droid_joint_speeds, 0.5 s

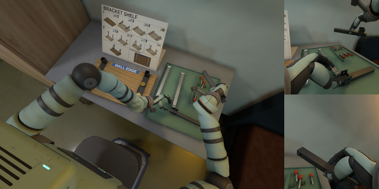R joints 44 52 -27 98 33 -82 109, 654 -333 170, 53 7 -84, 69 -62 38, 15, tips 12 23 104, 17 50 106, 4 51 105. L joints 119 5 -137 90 163 43 28, 498 -160 68, -2 -74 -67, -100 2 0, 35, tips 13 -15 104, 18 -63 105, 3 -63 105. Torso joints 234. Base. Camera 236 -177 833, 31 22 -92, 46 -89 -5

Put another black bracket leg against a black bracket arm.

[0.02, -0.02, -0.01, 0.00, 0.00, -0.04, 0.01, 1.00, 0.000, 0.000, 0.000, 0.000, 0.000, 0.000, 0.000, 0.000, 0.000, -0.01, 0.03, 0.00, 0.02, -0.04, 0.02, 0.01, 0.55, 0.000, 0.000, 0.000, 0.000, 0.000, 0.000, 0.000, 0.000, 0.000, 0.000, -0.002, -0.201, 0.003]
